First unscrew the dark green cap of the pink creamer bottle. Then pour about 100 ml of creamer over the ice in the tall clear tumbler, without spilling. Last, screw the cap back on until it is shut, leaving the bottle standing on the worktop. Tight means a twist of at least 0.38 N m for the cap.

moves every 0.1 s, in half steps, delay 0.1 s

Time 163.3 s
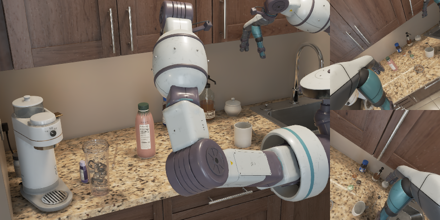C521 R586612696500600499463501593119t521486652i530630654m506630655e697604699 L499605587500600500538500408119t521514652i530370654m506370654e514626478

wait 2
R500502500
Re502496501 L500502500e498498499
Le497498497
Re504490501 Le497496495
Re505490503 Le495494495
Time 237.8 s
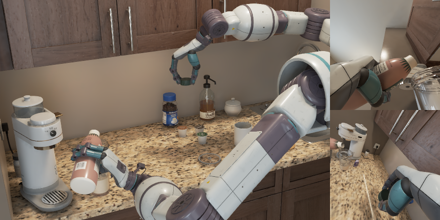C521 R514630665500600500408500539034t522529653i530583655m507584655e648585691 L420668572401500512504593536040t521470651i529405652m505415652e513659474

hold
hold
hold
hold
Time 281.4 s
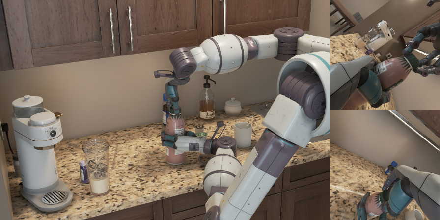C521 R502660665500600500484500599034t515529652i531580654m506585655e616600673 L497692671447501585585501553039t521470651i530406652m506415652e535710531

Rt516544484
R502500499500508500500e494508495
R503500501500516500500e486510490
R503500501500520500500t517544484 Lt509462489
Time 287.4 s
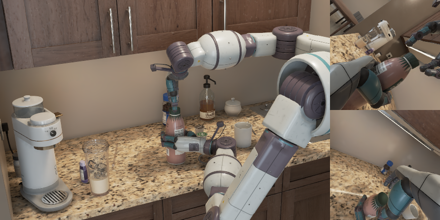C521 R502653665500600500494500600075t521510653i530605654m506607654e614598671 L497692670447500585585500553049t522475651i529402653m506411653e535710531

R543448491500490500500e539436523 L502500499t500519501i501484501m500483501
R559454488500486500500 Lt499516501i501482500m500487501
R571466486499482498500e561464542 Lt500512501i500485500m500489501
R572462488499482498500e565440534 Lt500509500i500492500m500489500
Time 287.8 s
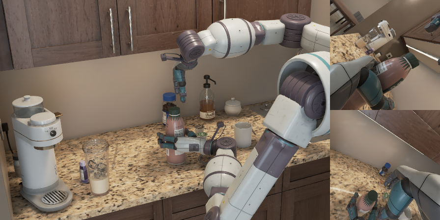C521 R511644662499600500486500599076t521510653i530606655m506606654e621587676 L497693670447500585585500553088t522495653i530381654m506391654e535710531

R571462486499482498500e568440531 Lt500509500i500495501m500489500
R569466485497484499500e566460530 Lt500510500i500497501m500489500
R560470485497486499500e557478528 Lt500510499i500496499m500489500
R549474489499488498500e545484522 Lt500508499i500497499m500491500
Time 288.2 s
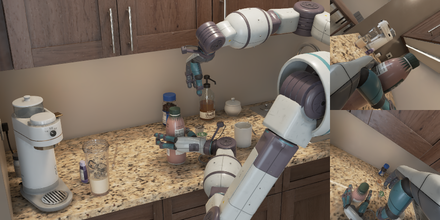C521 R525636659499600501474499597076t521510653i530606655m506606654e635577682 L497692670447500585585500553113t521508653i530373654m506377655e535710531

R534486494499490498500e530492516
R520490496 Li500495498
Li500498499
R501498497 Li499500500
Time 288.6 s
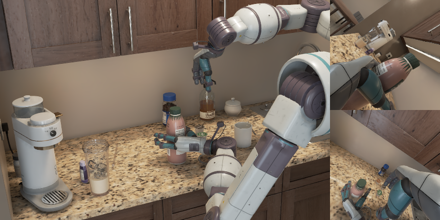C521 R532633658499600501469499595076t521510653i530606655m506606654e642575686 L497692670447500585585500553119t521514652i530371654m506370655e535710531

Li500498499
Li500497499
L501500497i500498499
L505500494
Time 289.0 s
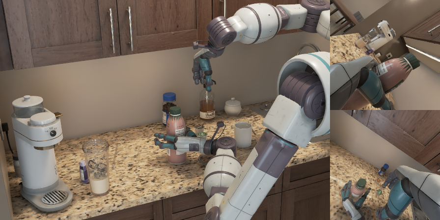C521 R532633658500600500469500595076t521510653i530606655m506606654e642575686 L497692670447500585585500553119t521514652i530372654m506370655e535710531

R500500500 L508498487
L512498479
L516498472
L521498466
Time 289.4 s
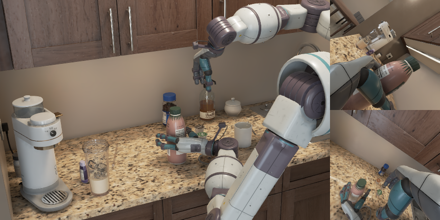C521 R531633658500600500469500595076t521510653i530606655m506606654e642575686 L499692667447500585585500553119t521514652i530375655m506370655e536710529

L527496458
L531498451e506494458
L535496445e506490452
L538492440e507488448
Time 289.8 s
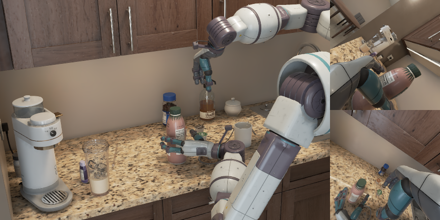C521 R532633658500600500469500595076t521510653i530606655m506606654e642575686 L505692658447500585585500553119t521514652i529375655m506370655e537709521

L538484436500504500500e501482437
L538476434500508500500e490472430
L535472437500510500500e485466431
L531470444502510499500e485466438
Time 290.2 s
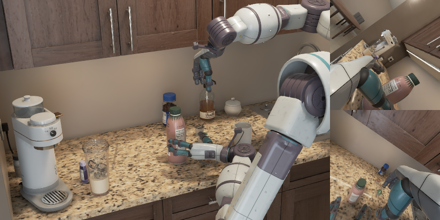C521 R532633658500600500469500595076t521510653i530606655m506606654e642575686 L513688645450500587587500550119t521514652i529375655m506370655e537706508

L526478456500508500500e488470449
L521482466501506502500e491476463
L512486477
L508494485500502500500
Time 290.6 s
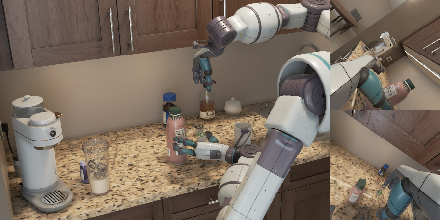C521 R532632658500600500469499595076t521510653i530606655m506606654e642574685 L518683637455500589589500545119t521514652i529375655m506370655e534699498

hold
hold
hold
hold
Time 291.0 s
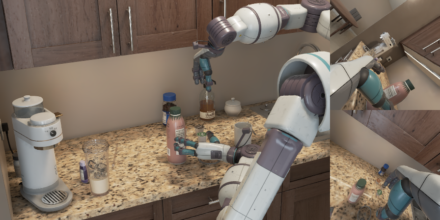C521 R532633658500600500469500595076t521510653i530606655m506606654e642575686 L519682636456500590590500544119t521514652i529375655m506370655e533698495

hold
hold
hold
hold
